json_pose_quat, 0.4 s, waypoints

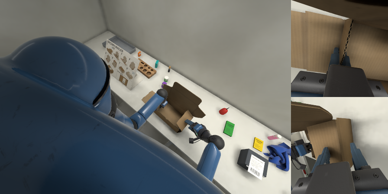R 455 -37 95, 29 63 -72, -3 -74 -67, 54. L 471 221 18, 10 -1 -99, -5 -100 0, 6. Base. Camera 75 43 890, 37 33 -87, 66 -75 0
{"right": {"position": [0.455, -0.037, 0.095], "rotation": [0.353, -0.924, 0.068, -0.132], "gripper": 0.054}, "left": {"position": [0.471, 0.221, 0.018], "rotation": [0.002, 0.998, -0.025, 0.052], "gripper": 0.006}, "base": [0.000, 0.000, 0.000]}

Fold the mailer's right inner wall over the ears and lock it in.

{"right": {"position": [0.458, -0.008, 0.091], "gripper": 0.057}, "left": {"position": [0.469, 0.220, 0.005], "rotation": [-0.002, 0.999, -0.019, 0.043], "gripper": 0.000}}
